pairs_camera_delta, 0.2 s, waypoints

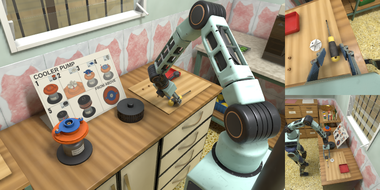R 170 21 1258, 40 42 82, 71 43 -56, 60. Base. Camera 1637, 3 -81 -59

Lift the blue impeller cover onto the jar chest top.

position x=-10 y=-14 z=-23 rotation rx=+0.2 ry=+0.2 rz=-0.3 grip=-1 | base forward=+0 left=-1 turn_left=+0.0
